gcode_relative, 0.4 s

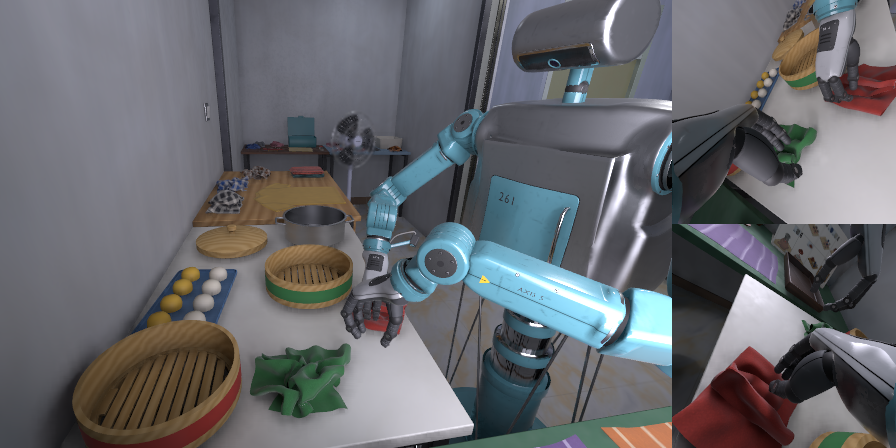R 428 -104 817, -2 -3 -100, 66 75 -4, 12, tips 15 33 124, 21 61 126, 4 61 125. L 526 39 892, 0 0 -100, -51 86 0, 33, tips 15 -23 124, 21 -71 125, 4 -71 126. Base. Camera 793 428 1274, -41 -84 -36, -90 42 3

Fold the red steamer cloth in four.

T1 G91 G1 X0.1 Y-0.1 Z-12.6 A0.0 B0.0 C0.0 S11.8
T2 G91 G1 X0.0 Y0.0 Z0.0 A0.0 B0.0 C0.0 S33.6
